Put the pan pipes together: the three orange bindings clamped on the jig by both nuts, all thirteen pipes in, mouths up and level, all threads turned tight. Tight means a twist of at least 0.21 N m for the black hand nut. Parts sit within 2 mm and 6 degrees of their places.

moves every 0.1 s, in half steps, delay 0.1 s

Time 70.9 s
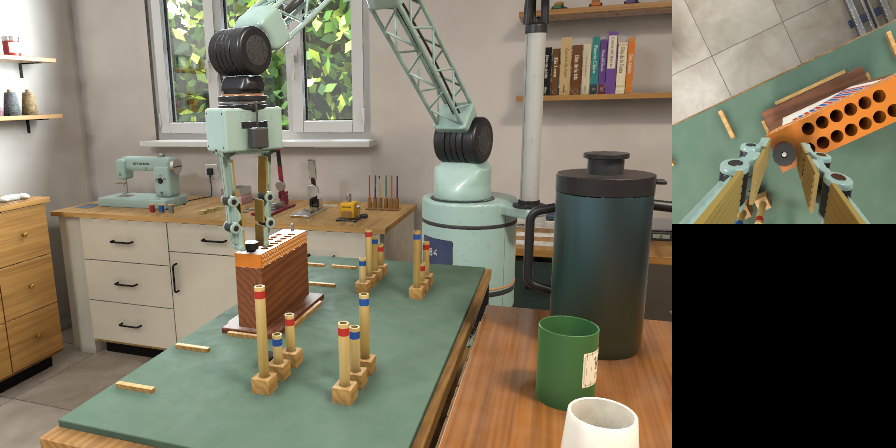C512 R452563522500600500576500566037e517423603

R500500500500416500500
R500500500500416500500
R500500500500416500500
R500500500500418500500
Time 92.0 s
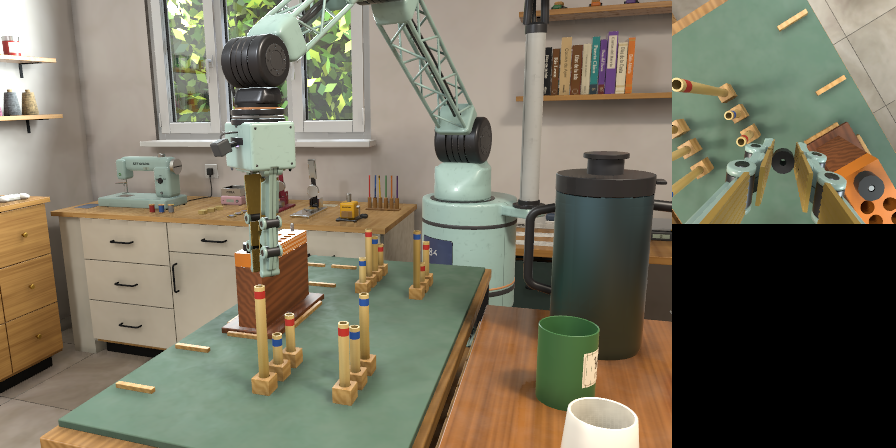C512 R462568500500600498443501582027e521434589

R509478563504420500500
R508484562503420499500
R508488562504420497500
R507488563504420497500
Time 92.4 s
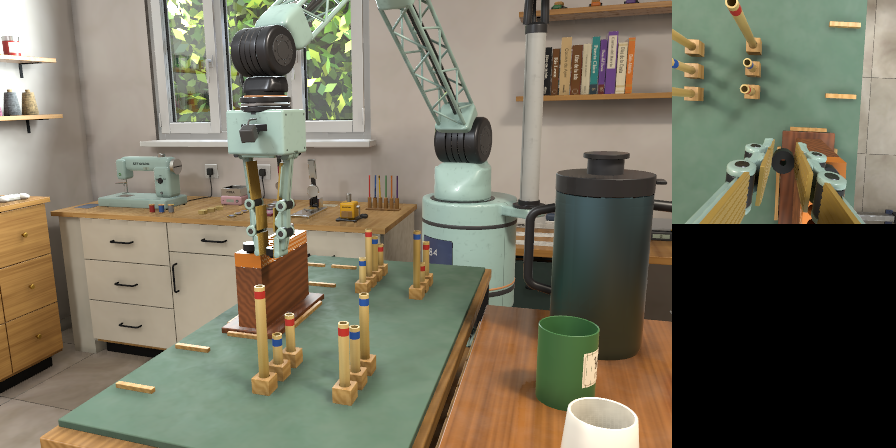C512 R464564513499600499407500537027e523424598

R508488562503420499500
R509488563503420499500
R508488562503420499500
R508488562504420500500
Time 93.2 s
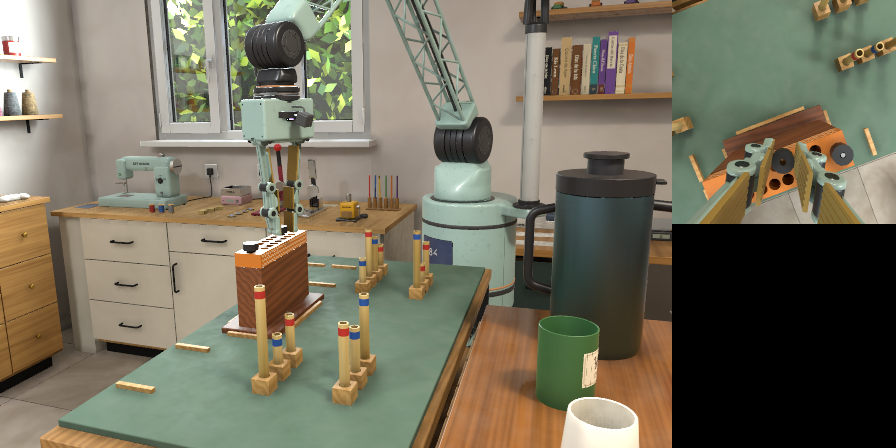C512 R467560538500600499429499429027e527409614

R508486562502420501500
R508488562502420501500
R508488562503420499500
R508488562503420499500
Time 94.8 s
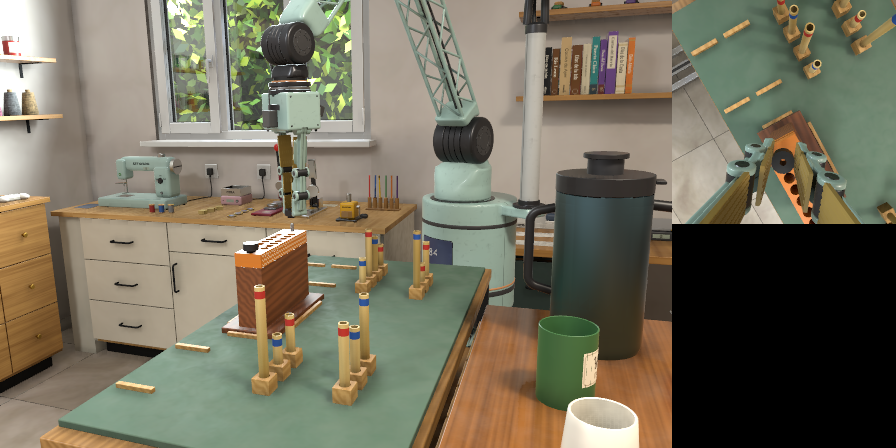C512 R471556568500600500554500416027e532395634

R500526500
R500522500
R500520500
R500520500
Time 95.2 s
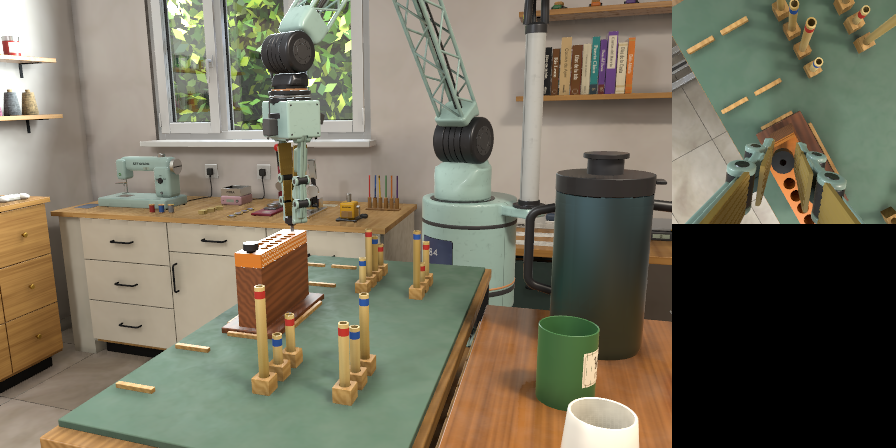C512 R471561568500600500554500416027e531397632

hold
R500504500
hold
hold
R499500502500500500510
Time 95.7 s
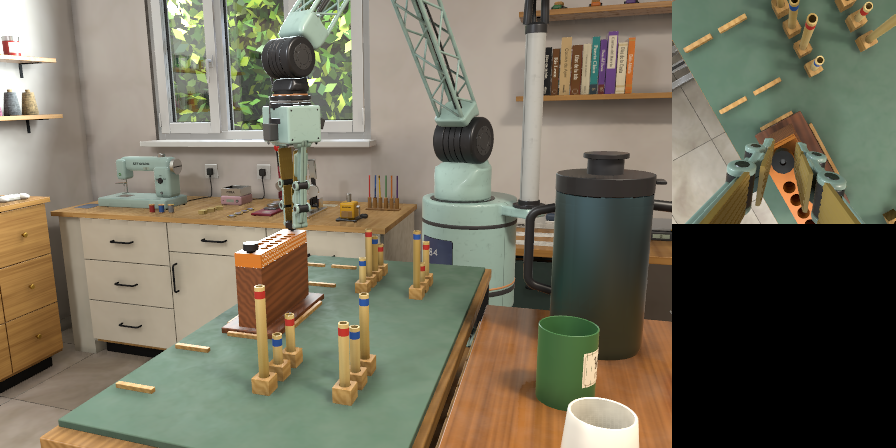C512 R471563568500600500554500416027e530398631

hold
hold
hold
R499500497
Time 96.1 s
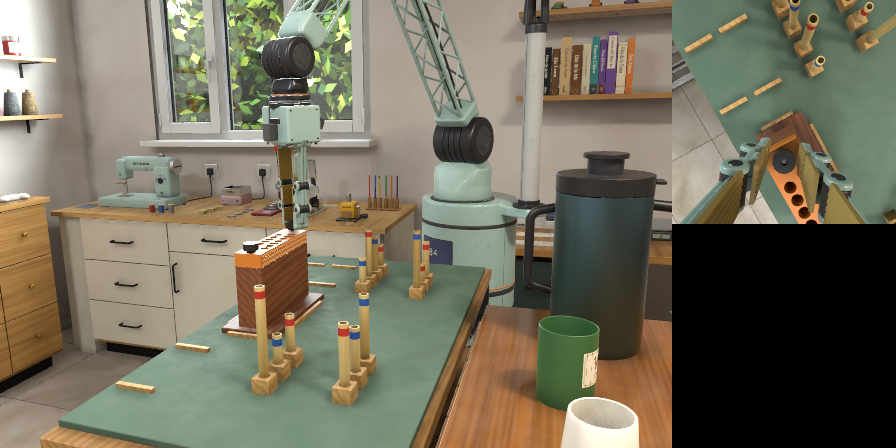C512 R471563568500600500554500416037e530398631

R494500495
R490500493
R489500495
R493500496498502499480
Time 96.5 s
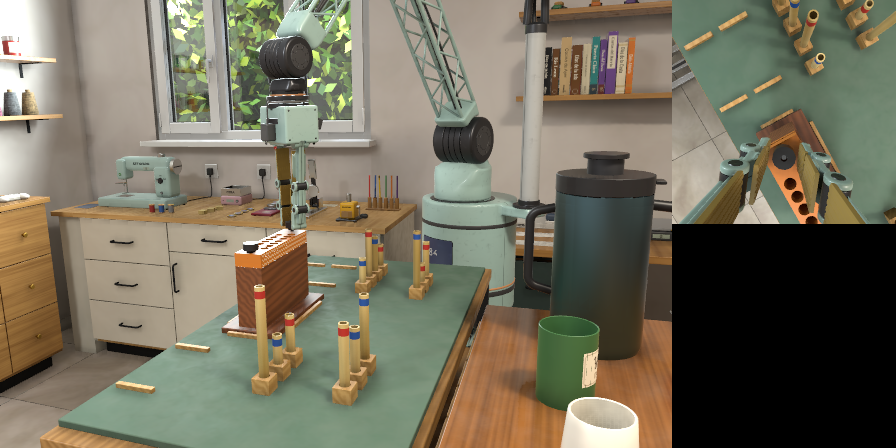C512 R470563567500600501554500416037e529399630

hold
R499500497499500502500
R501500498
hold
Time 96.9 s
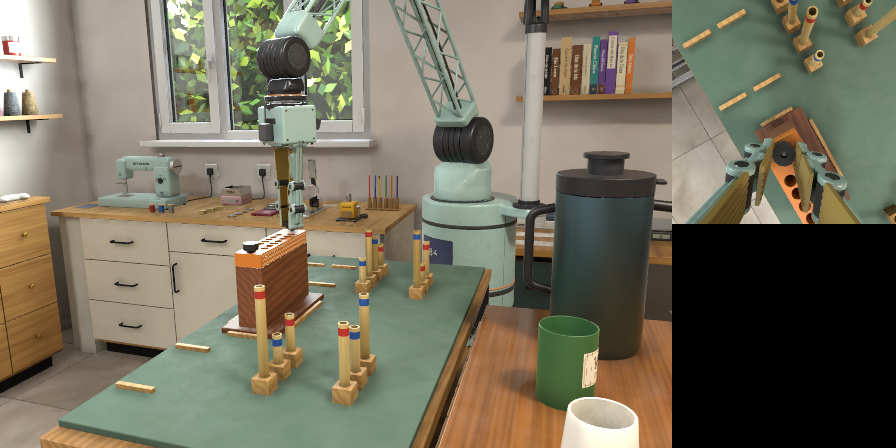C512 R469563567500600500554500416028e528399630

hold
hold
R500502500
R500502500500518500500
R500502500500552500500
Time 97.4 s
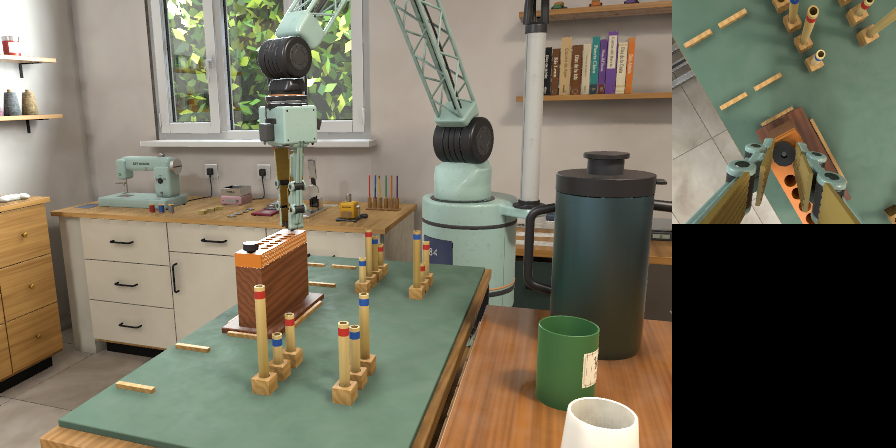C512 R469563567500600500553500415027e529399630

R500502500500576500500
R500502500500584500500
R500502500500584500500
R500502500500584500500
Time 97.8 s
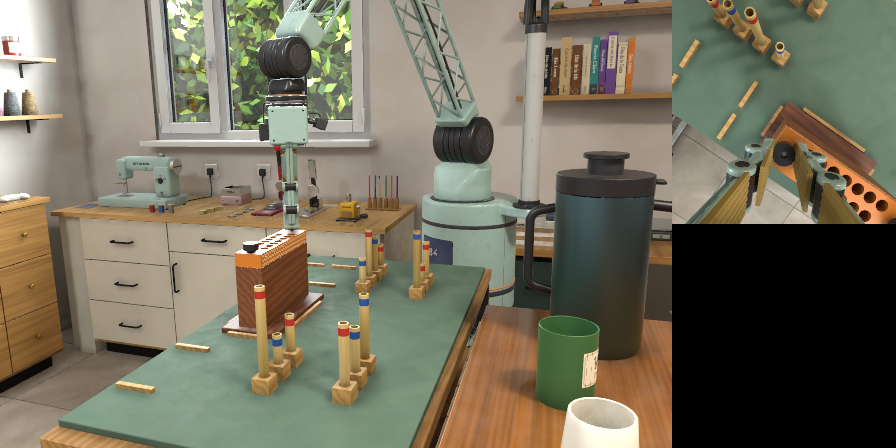C512 R469563567500600500503500400027e529399630

R500502500500584500500
R500502500500586500500
R500502500500586500500
R500502500500584500500
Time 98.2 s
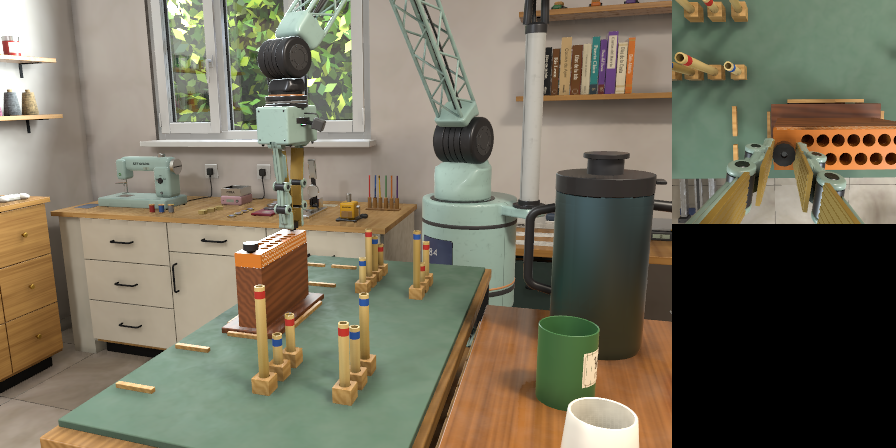C512 R469563567500600500445500417027e529399630

R501502498500584500500
R501502498500584500500
R501502498500584500500
R500502500498584499500
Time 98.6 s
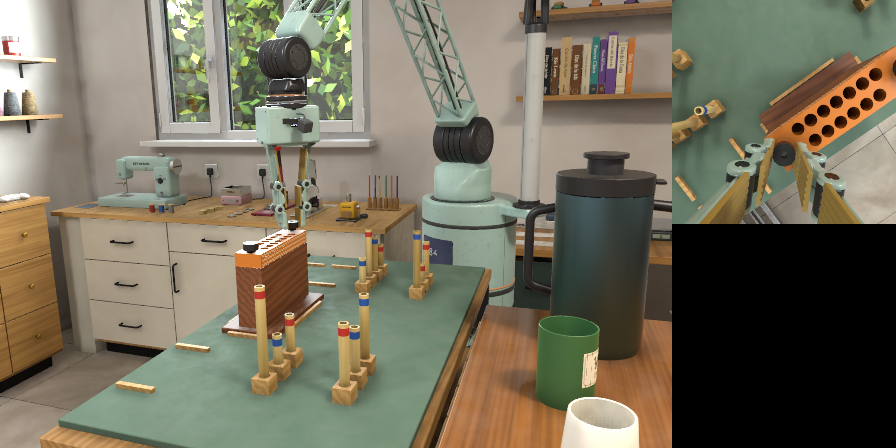C512 R469564567500600500407500463027e529399630

R498502499500584500500
R498502499500584500500
R499502497500584500500
R499502497499584502500
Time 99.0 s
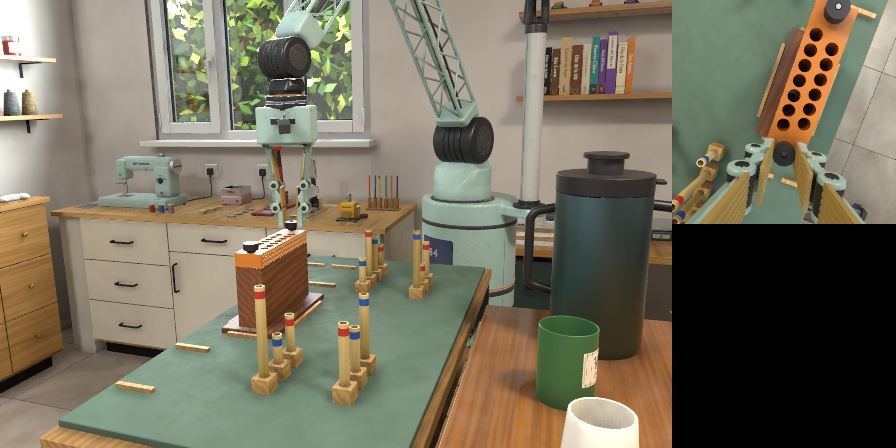C512 R469564567500600501403500523027e528399630

R499502497499584502500
R498502499500584500500
R498502499500584500500
R498502499500584500500
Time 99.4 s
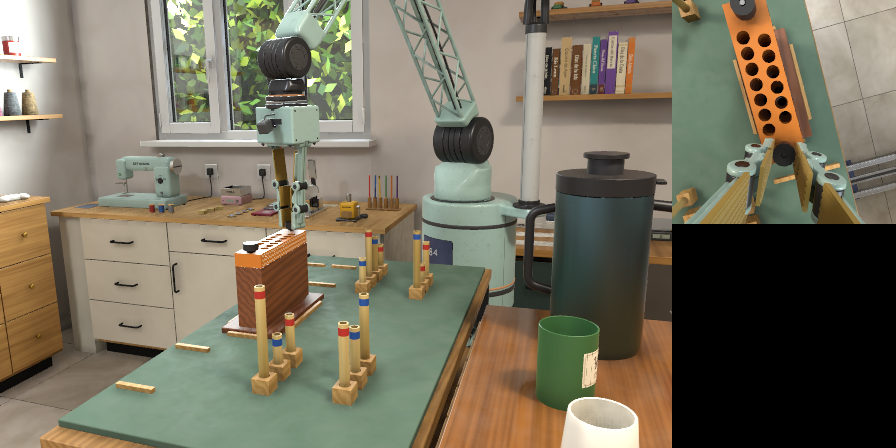C512 R469564567500600500433500574027e528399630

R498500499499584502500
R498500499499584502500
R498500499499584502500
R498500499500584500500
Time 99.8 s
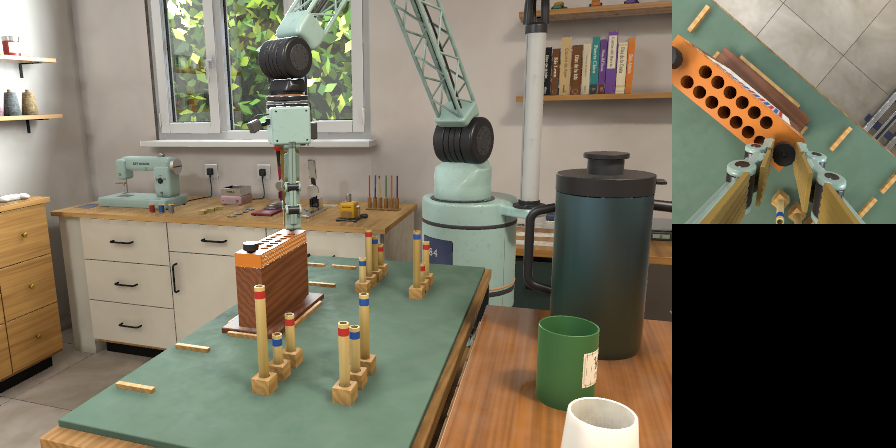C512 R469564567500600500487500599027e529399630

R498500499500584500500
R498500499500584500500
R497500501500584500500
R497500501500586500500
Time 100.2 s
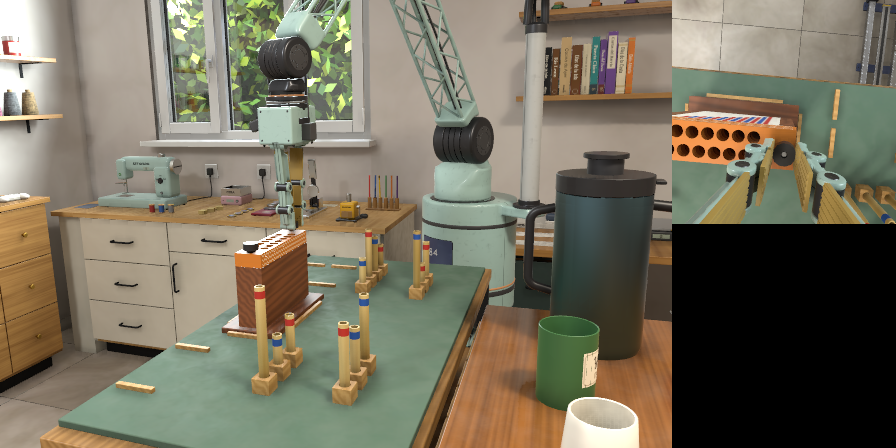C512 R469564567500600500546500589027e529399630

R497500501500586500500
R497500501500584500500
R499500502500584500500
R499500502500584500500
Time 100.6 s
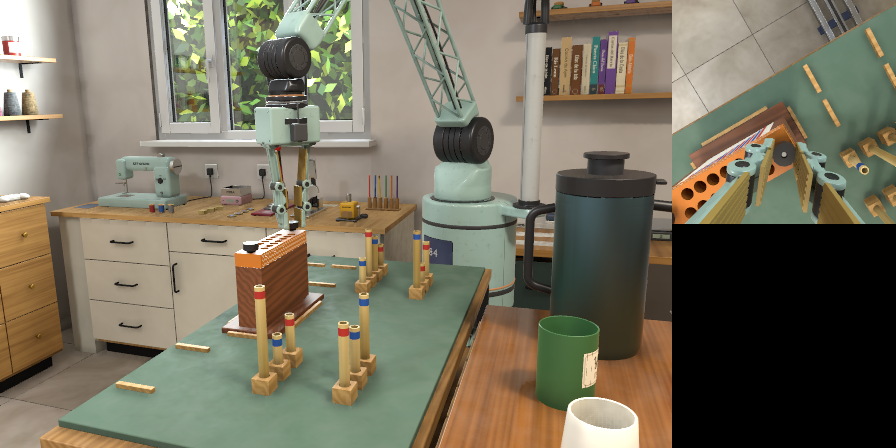C512 R469564567500600500589500546027e528399630

R499500502500584500500
R499500502500584500500
R499500502500584500500
R499500502500582500500
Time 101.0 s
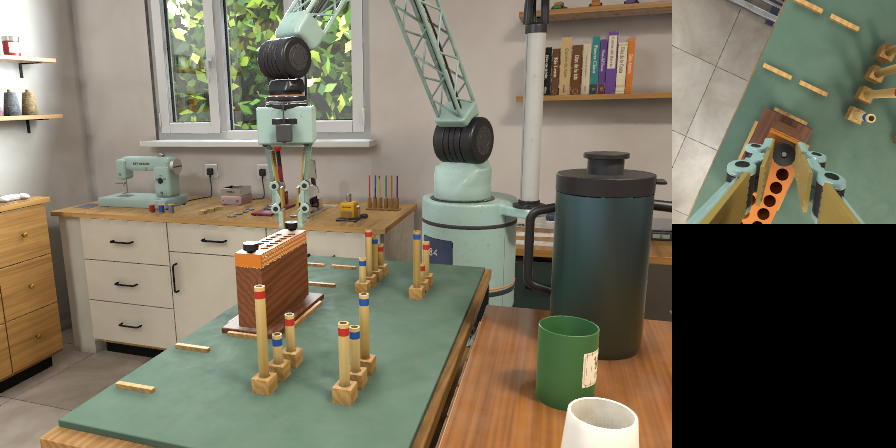C512 R469564567500600500599500486027e528399630

R499500502500560500500
R500500500500528500500
hold
hold
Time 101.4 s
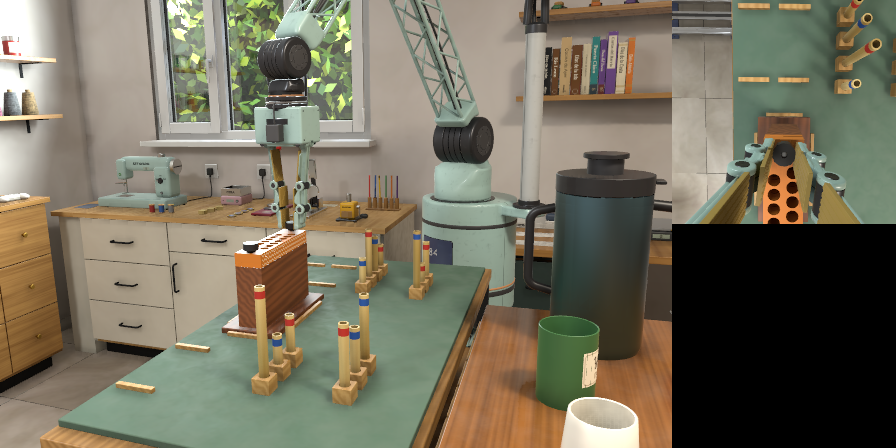C512 R469564567500600500588500453027e528399630

R499500502500500500510
hold
hold
hold
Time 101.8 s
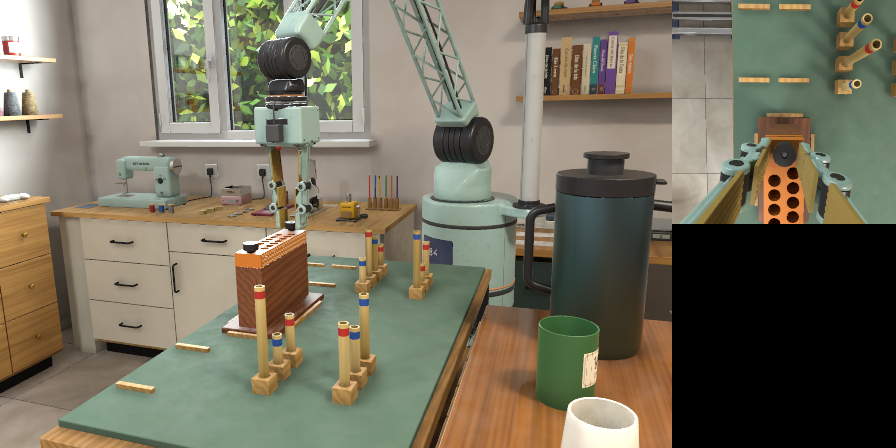C512 R469564567500600500588500453037e528399630

R501500498500498500500
R500500500500474500500
R500500500500442500500
R500500500500422500500
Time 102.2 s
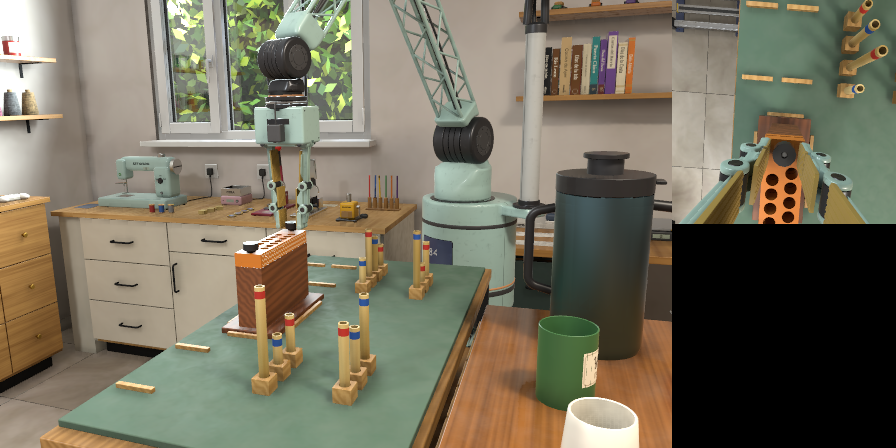C512 R469564567500600500593500464037e528399630

R500500500500416500500
R500500500500416500500
R500500500500416500500
R500500500500414500500
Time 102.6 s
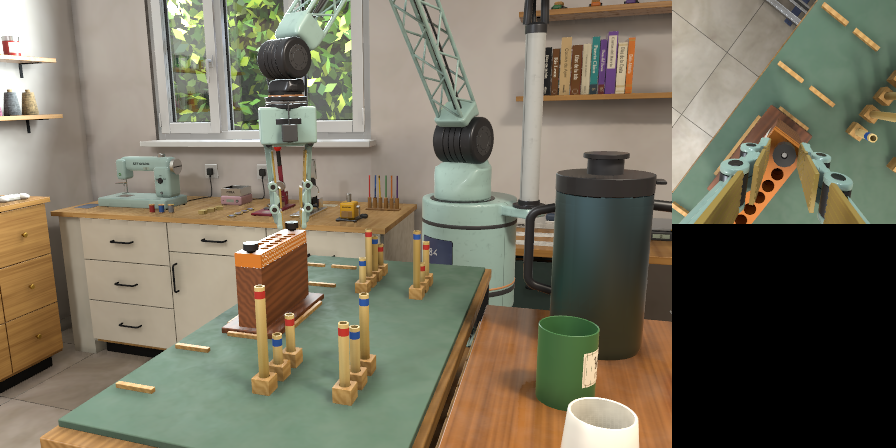C512 R469564567500600500597500523037e528399630

R500500500500414500500
R500500500500416500500
R500500500500416500500
R500500500500416500500
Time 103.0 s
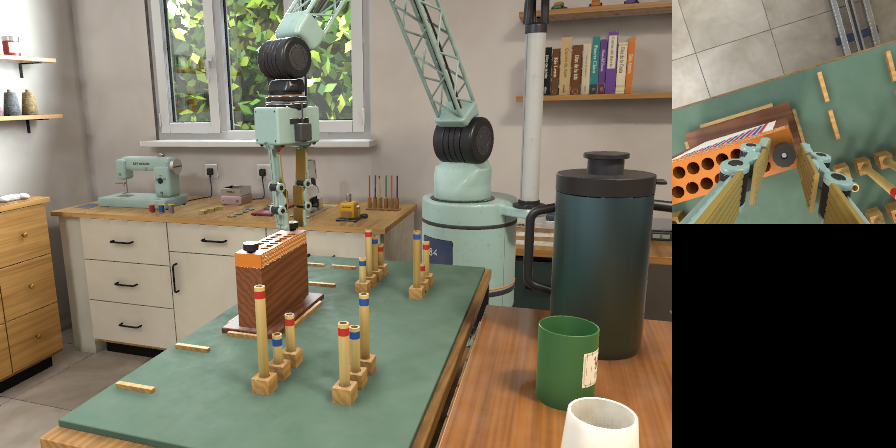C512 R469564567500600500566500575037e528399630

R500500500500416500500
R500500500500416500500
R500500500500416500500
R500500500500416500500
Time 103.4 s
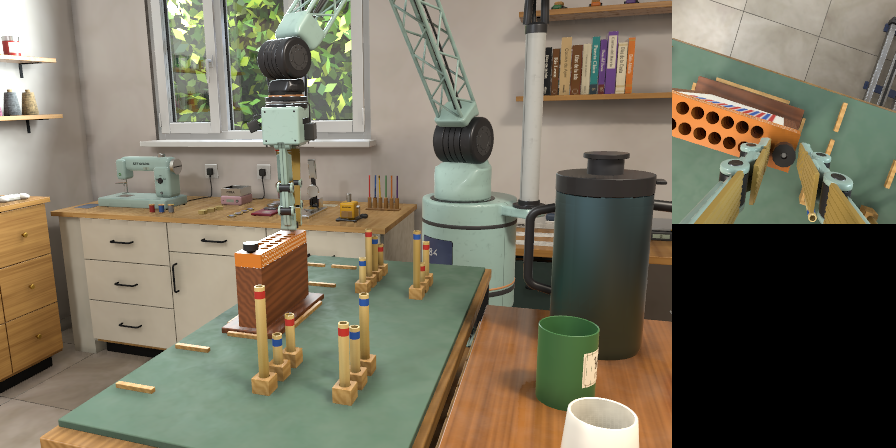C512 R469564567500600500511500599037e528399630

R500500500500416500500
R500500500500416500500
R500500500500416500500
R500500500500416500500
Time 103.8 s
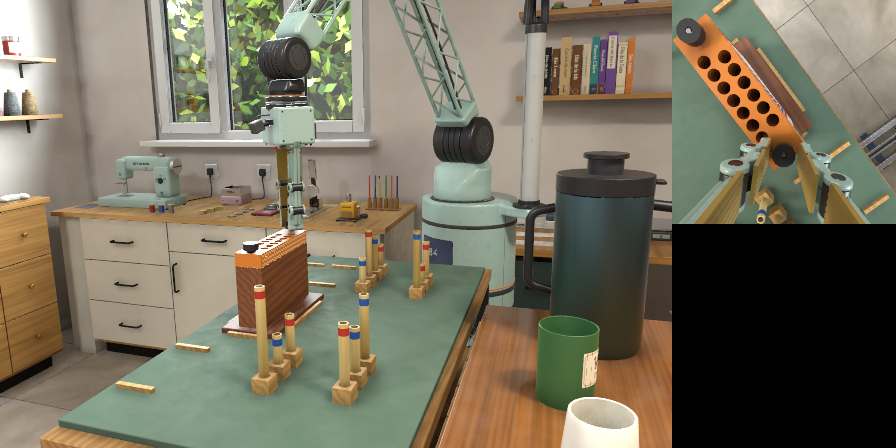C512 R469564567500600500452500588037e528399630

R500500500500416500500
R500500500500416500500
R500500500500416500500
R500500500500416500500
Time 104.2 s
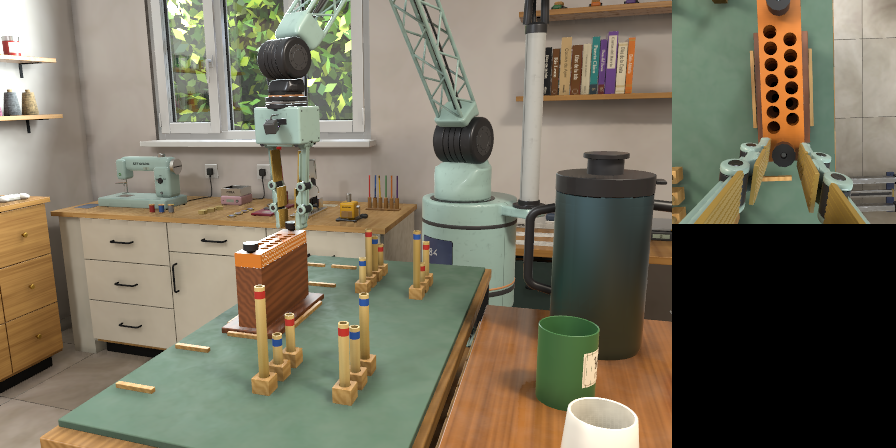C512 R469564567500600500410500544037e528399630

R500500500500416500500
R500500500500416500500
R500500500500416500500
R500500500500416500500
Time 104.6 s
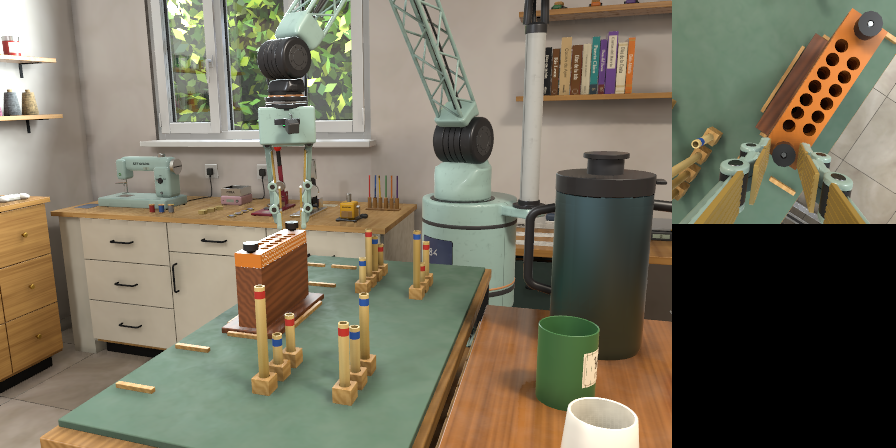C512 R469564567500600500401500485037e528399630

R500500500500416500500
R500500500500416500500
R500500500500416500500
R500500500500432500500
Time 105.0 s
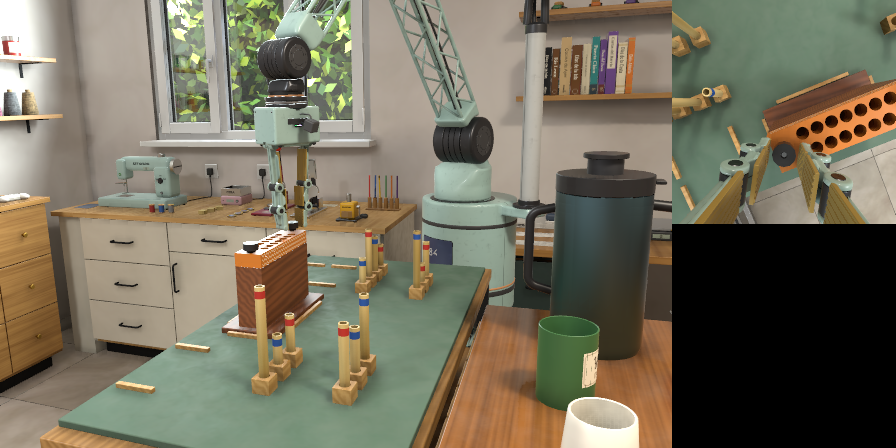C512 R469564567500600500428500431037e528399630

R500500500500456500500
R500500500500480500500
hold
hold
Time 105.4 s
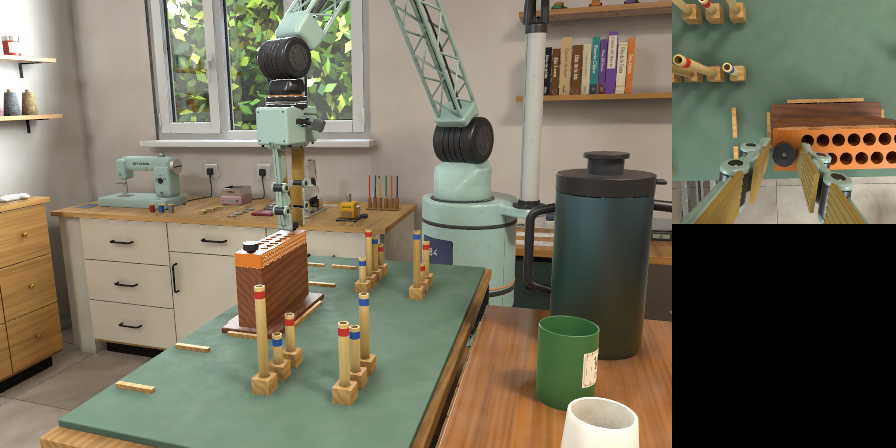C512 R469564567500600500450500413037e528399630

R500500500500500500480
hold
hold
hold
R500500500500502500500
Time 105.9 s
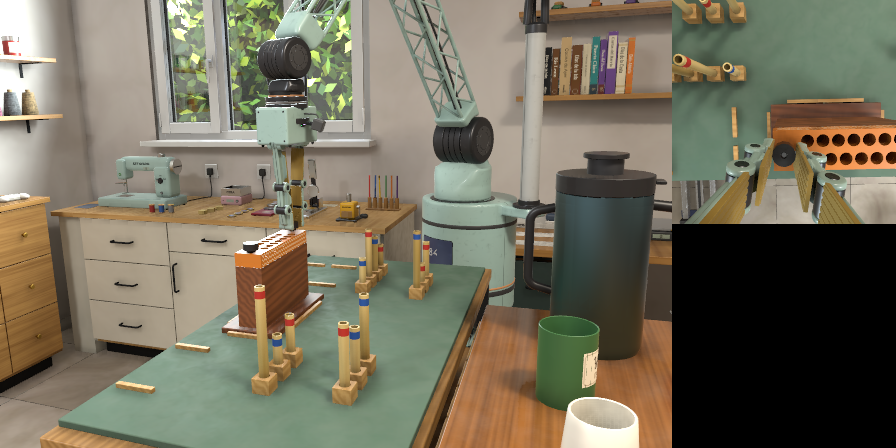C512 R469564567500600500450500413028e528399630

R500500500500524500500
R500500500500556500500
R500500500500578500500
R500500500500584500500
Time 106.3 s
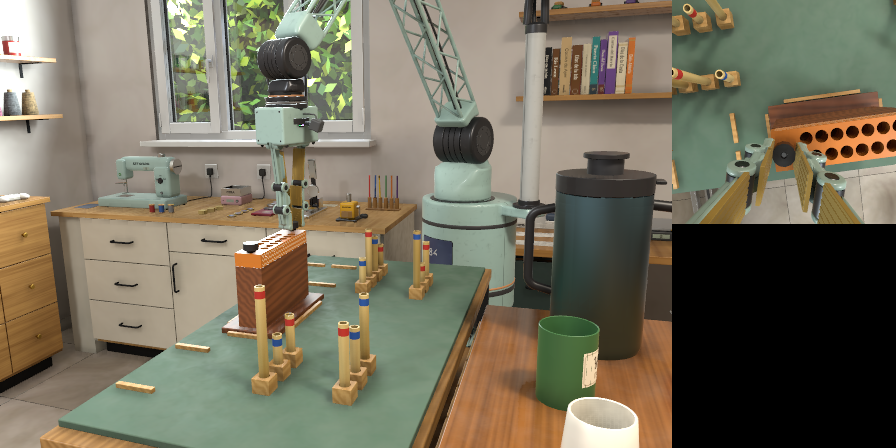C512 R469564567500600500435500424027e528399630

R500500500500584500500
R500500500500584500500
R500500500499584502500
R500500500499582502500
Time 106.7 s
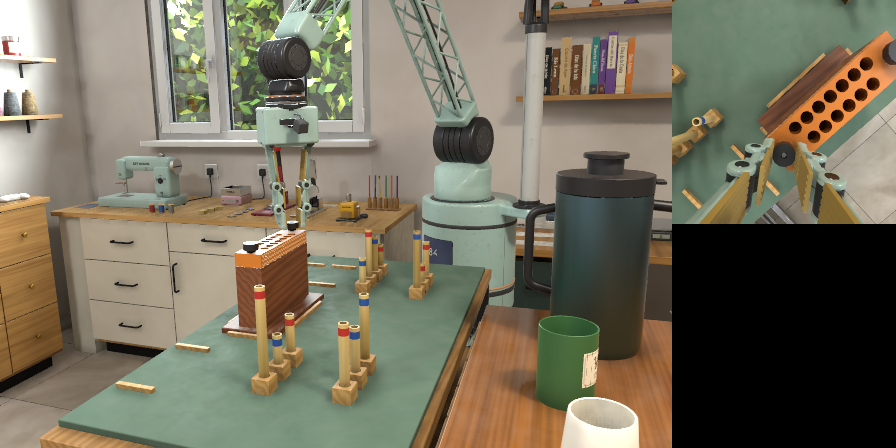C512 R469564567500600500403500475027e528399630

R500498500500582500500
R498498499500584500500
R498498499500584500500
R498498499500584500500
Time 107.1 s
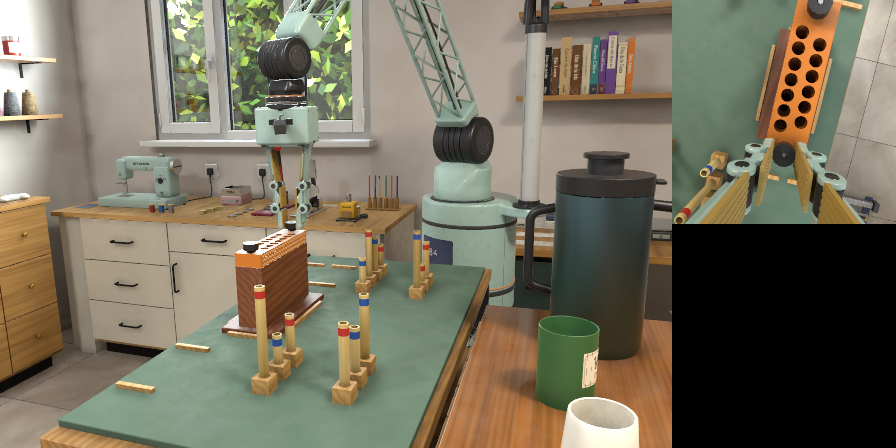C512 R469564567500600500406500534027e528399630

R500498500500582500500
R498498499500582500500
R498498499500584500500
R498498499500584500500
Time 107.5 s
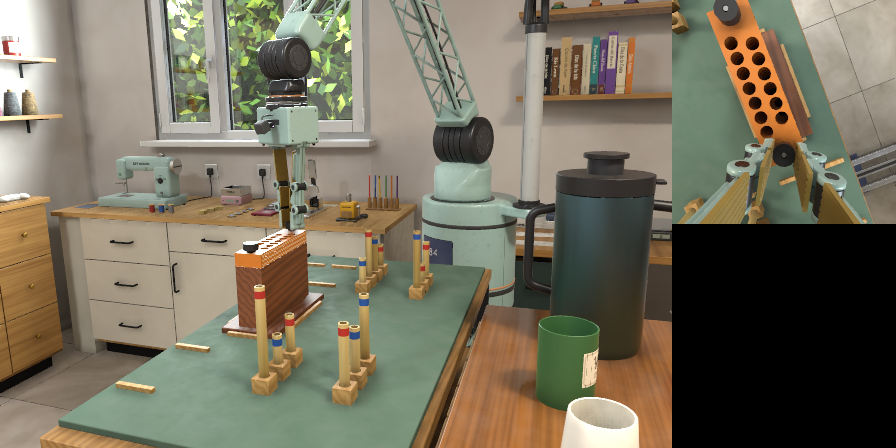C512 R469564567500600500441500581027e528399630

R498498499500584500500
R498498499500584500500
R498498499500584500500
R498498499500582500500
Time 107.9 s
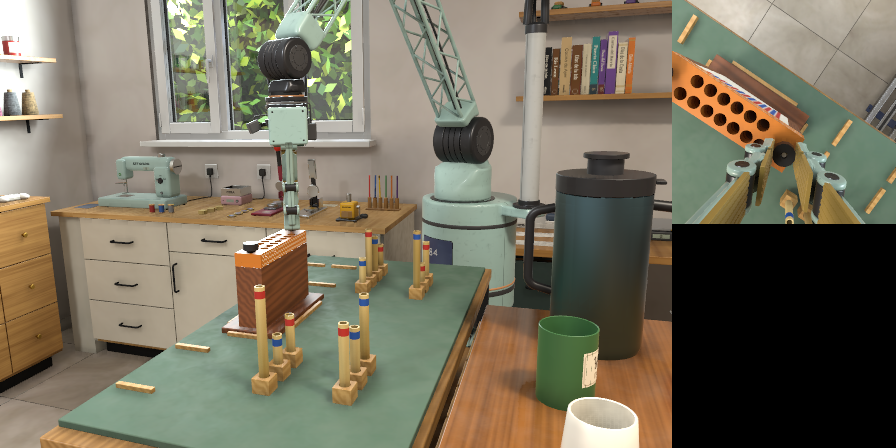C512 R469564567500600500498500600027e528399630

R498498499500582500500
R498498499500584500500
R500498500500584500500
R500498500500584500500
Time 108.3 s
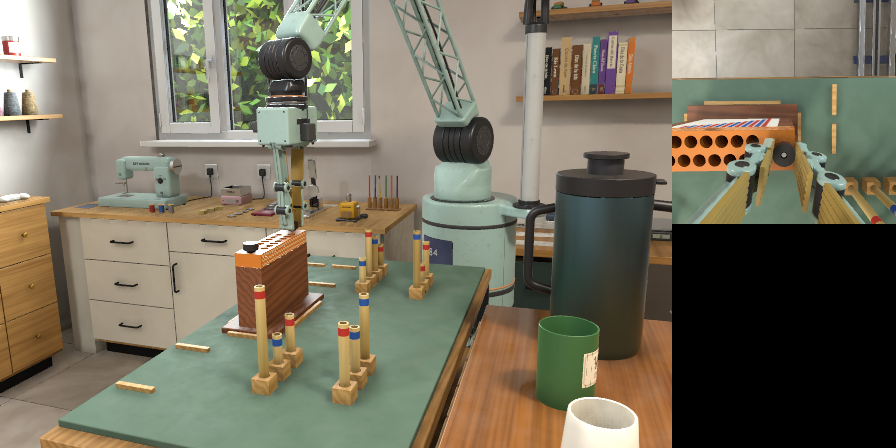C512 R469564567500600500555500583027e528399630

R500498500500584500500
R500498500500584500500
R500498500500582500500
R500498500500582500500
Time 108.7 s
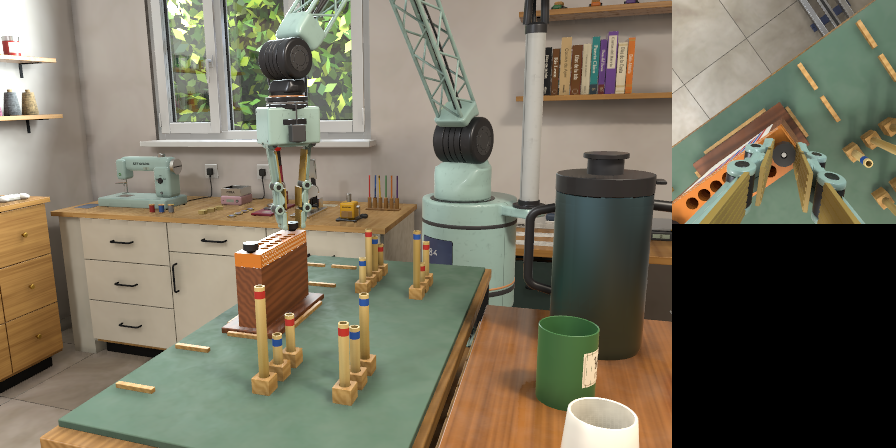C512 R469564567500600500593500537027e529399630

R500498500500584500500
R500498500500584500500
R500498500500584500500
R500498500500566500500
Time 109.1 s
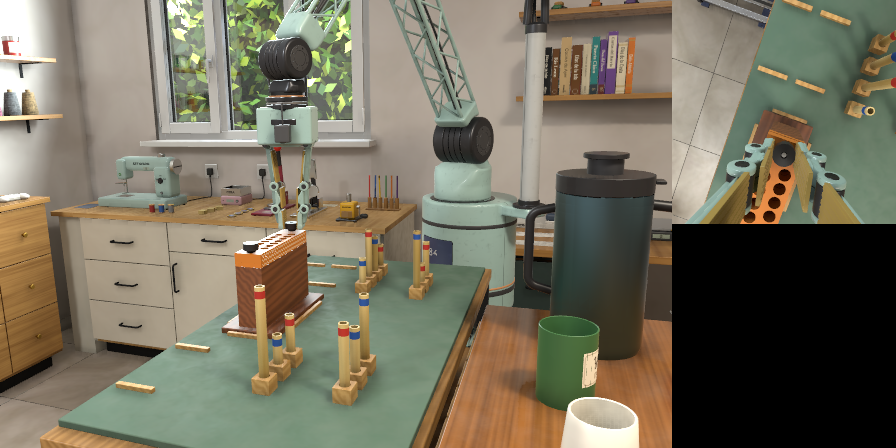C512 R469564567500600500598500478027e529399630

R500498500500534500500
hold
hold
hold
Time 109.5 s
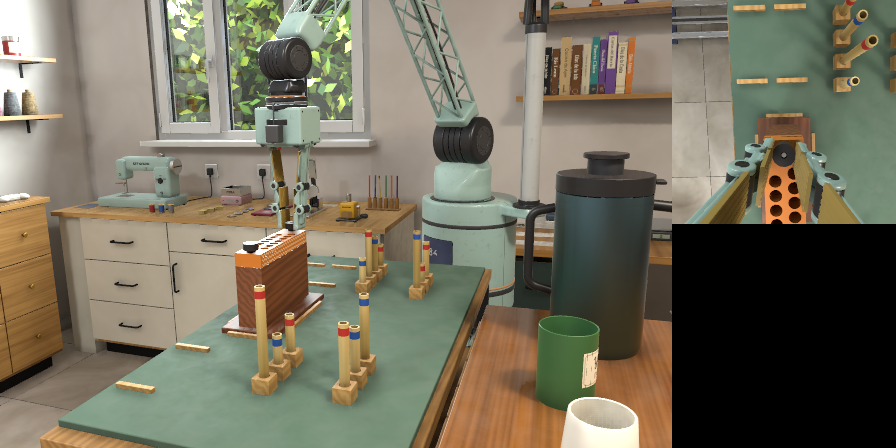C512 R469564567500600500587500450027e529399630

hold
R500496500
hold
hold
R500496500500500500510
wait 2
R500498500
R500500500500482500500
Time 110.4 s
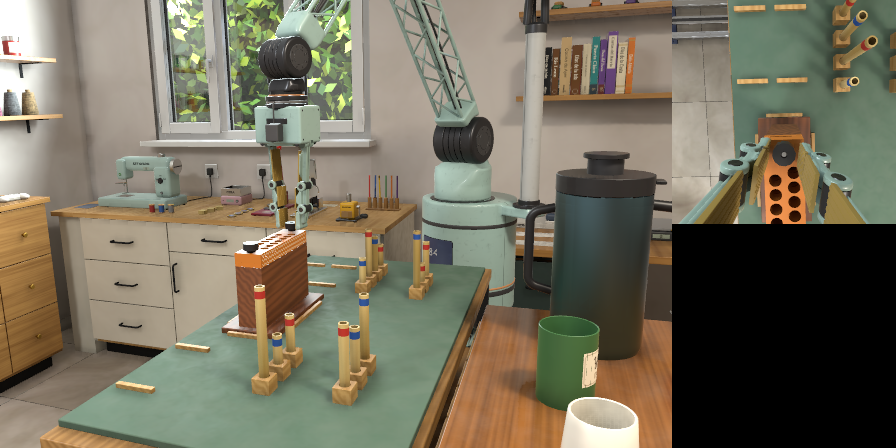C512 R469563567500600500587500450037e529399630

R500500500500448500500
R500500500500424500500
R500500500500416500500
R500500500500416500500
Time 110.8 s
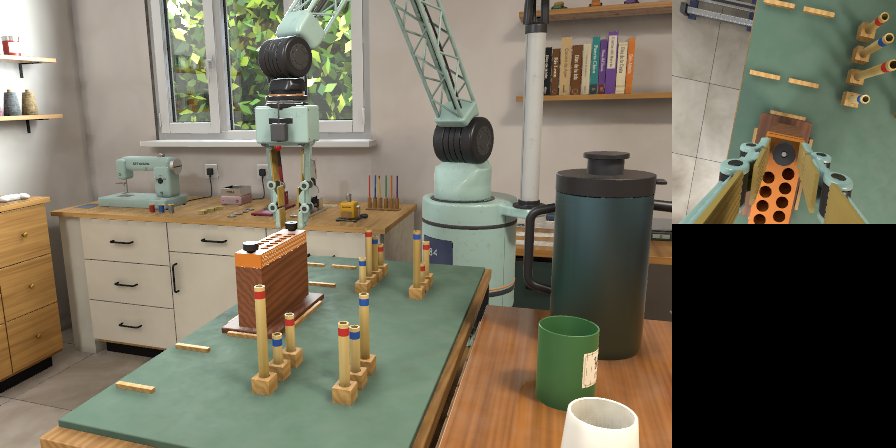C512 R469563567500600500598500479037e529399630

R500500500500416500500
R500500500501416498500
R500500500501416498500
R500500500500416500500
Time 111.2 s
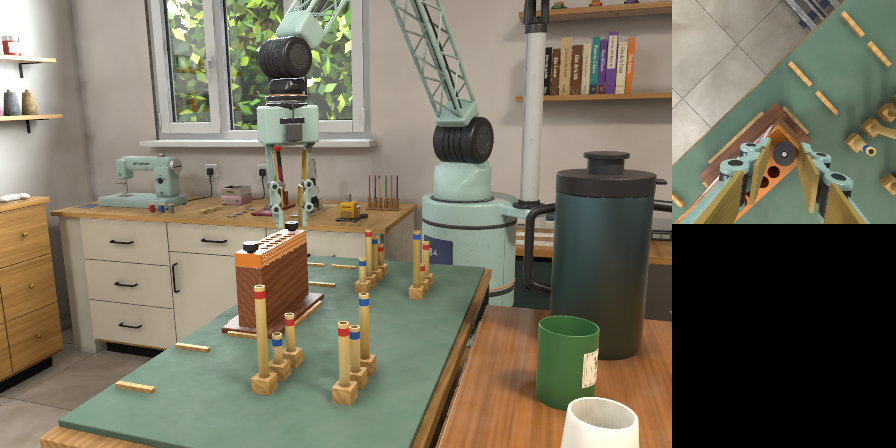C512 R469563567500600500592500538037e529399630

R500500500500416500500
R500500500500416500500
R500500500500416500500
R500500500500416500500
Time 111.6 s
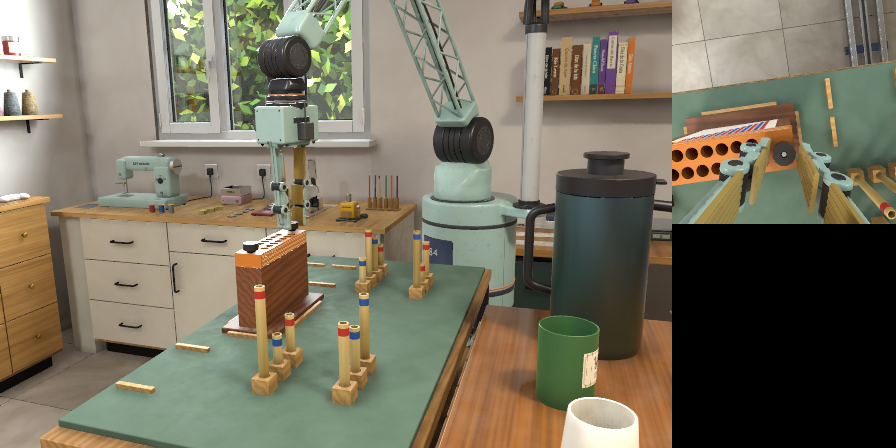C512 R469563567500600500554500584037e529399630

R500500500500418500500
R500502500500418500500
R500500500500416500500
R500498500500416500500
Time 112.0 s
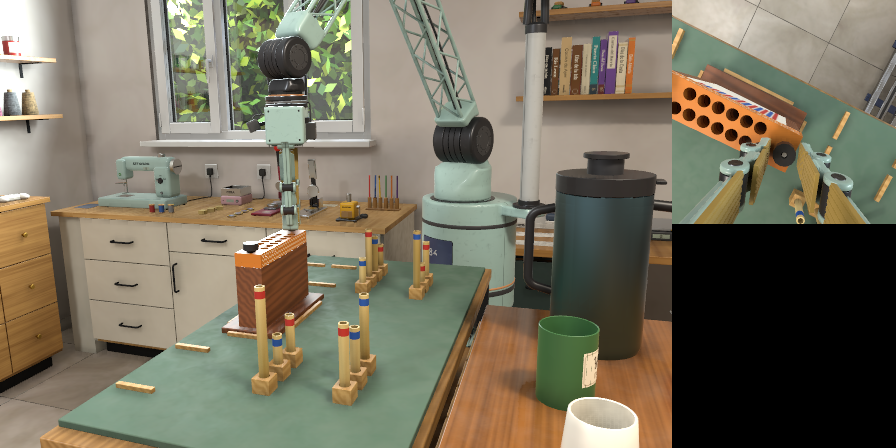C512 R469564567500600500496500600037e529399630

R500500500500416500500
R500500500500416500500
R500500500500416500500
R500500500500416500500
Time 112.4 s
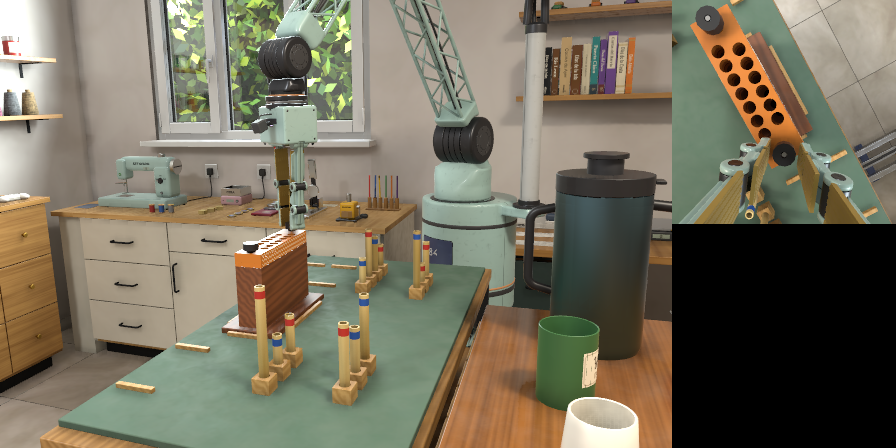C512 R469563567500600500440500580037e529399630

R500500500500416500500
R500500500500416500500
R500500500500416500500
R500500500500416500500
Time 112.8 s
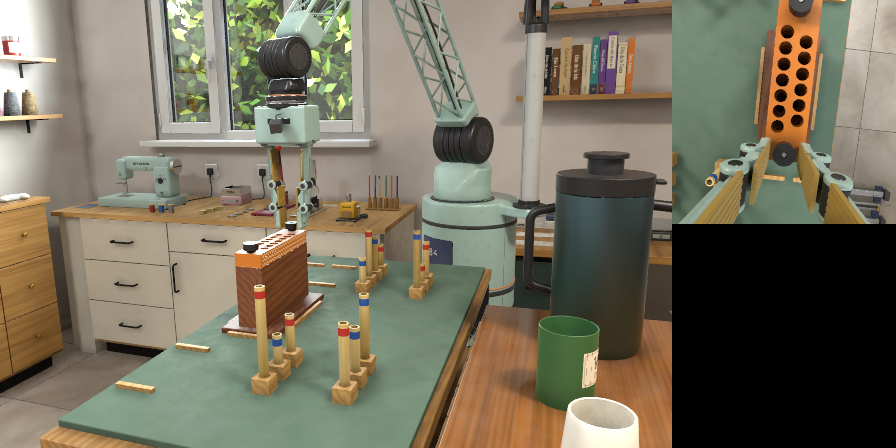C512 R469563567500600500405500531037e529399630

R500500500500416500500
R500500500500416500500
R500500500500416500500
R500500500500418500500
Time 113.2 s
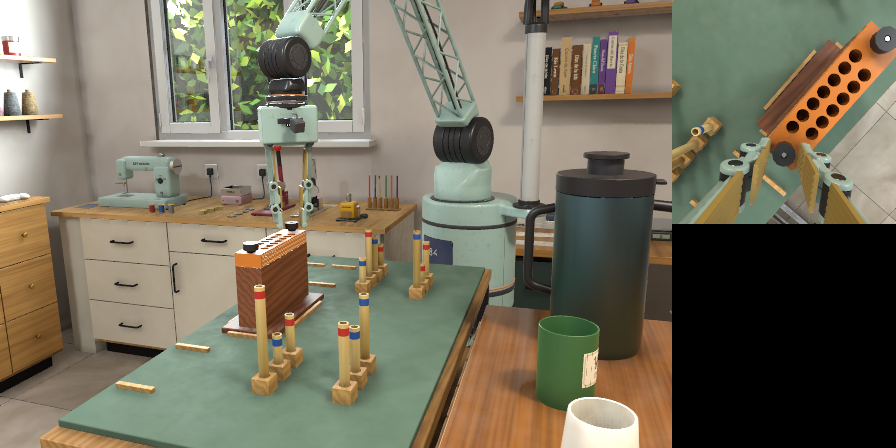C512 R469563567500600500404500471037e529399630

R500500500500418500500
R500500500500416500500
R500500500500416500500
R500500500500416500500
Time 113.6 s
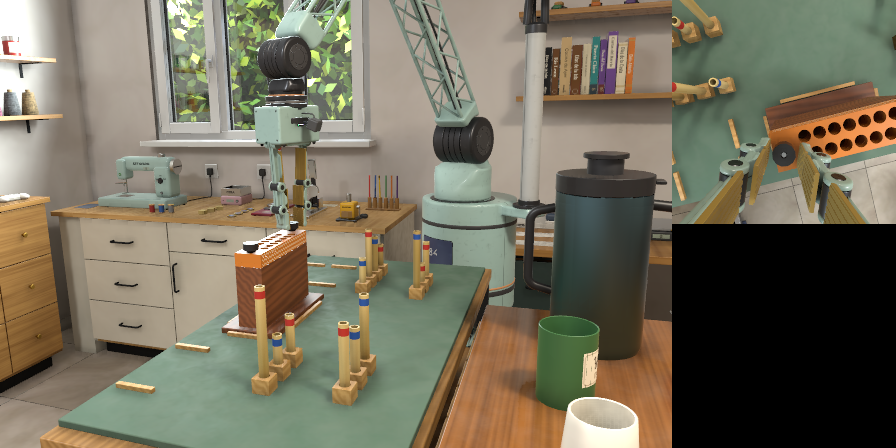C512 R469563567500600500438500422037e529399630

R500500500500416500500
R500500500500434500500
R500500500500458500500
R500500500500480500500
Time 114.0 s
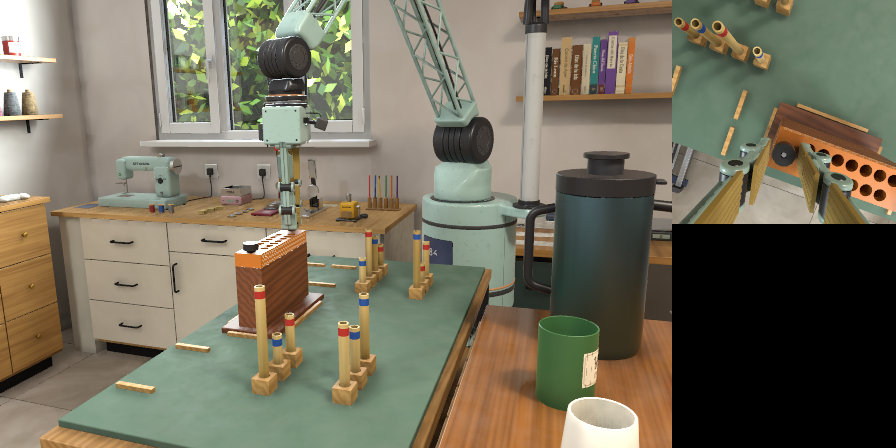C512 R469563567500600500490500401037e529399630

hold
hold
R500500500500500500480
hold
hold
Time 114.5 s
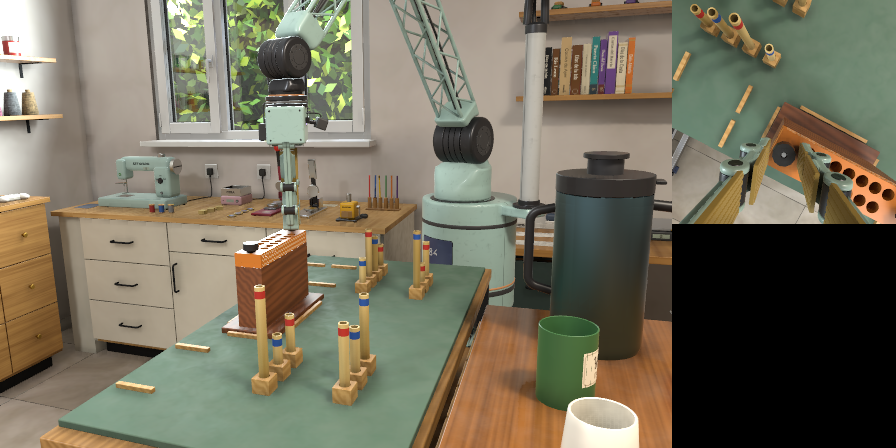C512 R469563567500600500499500400037e529399630

hold
hold
hold
hold
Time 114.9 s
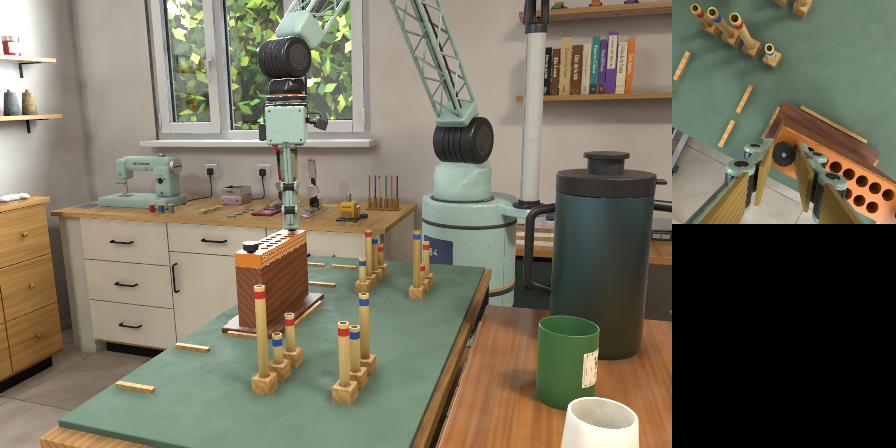C512 R469563567500600500499500400028e529399630

R500500500500524500500
R500500500500558500500
R500500500500578500500
R500500500500582500500
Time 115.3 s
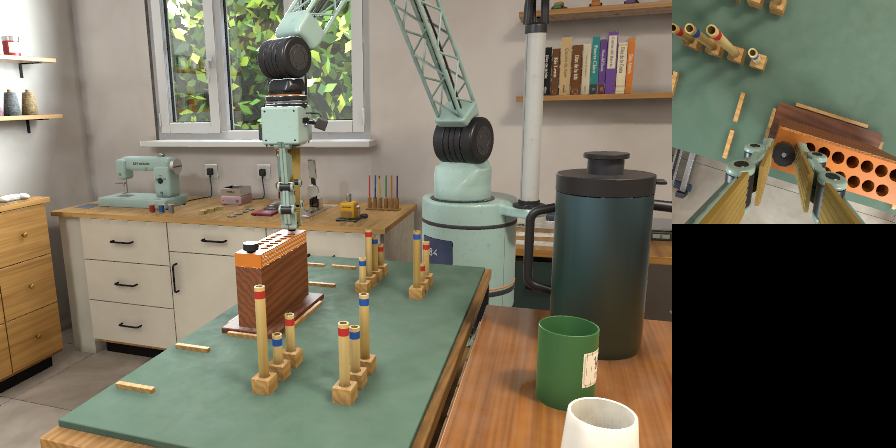C512 R469563567500600500473500404028e529399630

R500500500500584500500
R500500500500584500500
R500500500500584500500
R500500500500582500500
